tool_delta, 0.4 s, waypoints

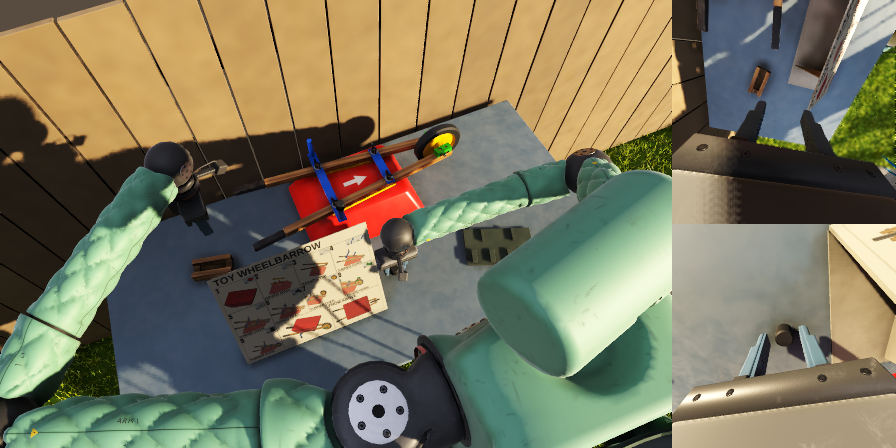R 77 1279 577, 0 100 0, -93 0 -36, 41. L -370 901 541, 0 100 0, 37 0 -93, 50. Base. Camera 1303, -7 87 50, 100 8 0

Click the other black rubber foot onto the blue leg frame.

R500500507500500500500 B500500500
